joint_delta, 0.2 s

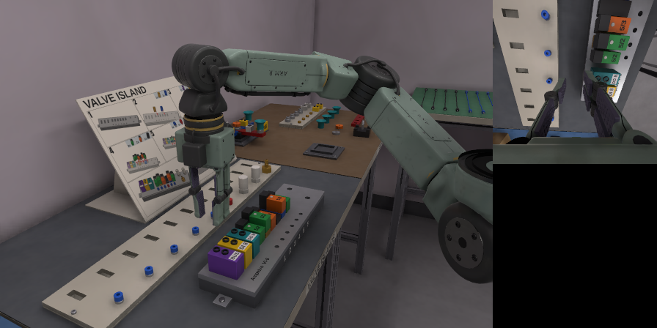R joints 51 113 -74 107 -63 98 147, 657 60 106, 0 -1 -100, -100 -7 0, 30. Torso joints 576. Base. Camera 333 535 425, 43 -82 -38, -89 -46 -2

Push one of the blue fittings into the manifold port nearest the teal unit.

R415506463457485483515496 B500500500
